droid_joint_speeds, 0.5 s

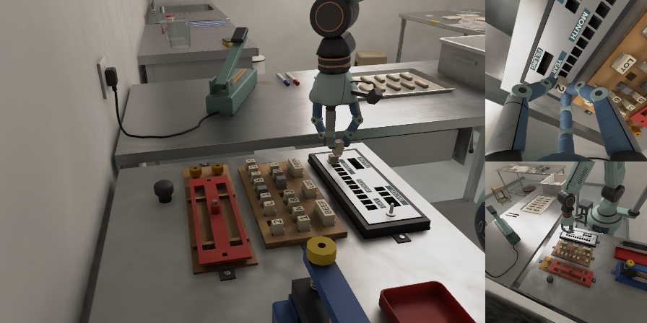R joints 29 16 121 2 39 -37, 325 -197 75, -6 0 -100, 99 10 -6, 11, tips 0 -26 150, 7 4 145, -6 4 144. Torso joints 289. Base. Camera 560 527 420, -6 -89 -46, -100 8 -3

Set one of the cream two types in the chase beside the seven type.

[0.00, 0.03, 0.00, -0.01, -0.03, 0.01, 1.00, 0.000, 0.000, 0.000, 0.000, 0.000, 0.000, 0.000, 0.000, 0.000, 0.000, 0.000, 0.000, 0.000]
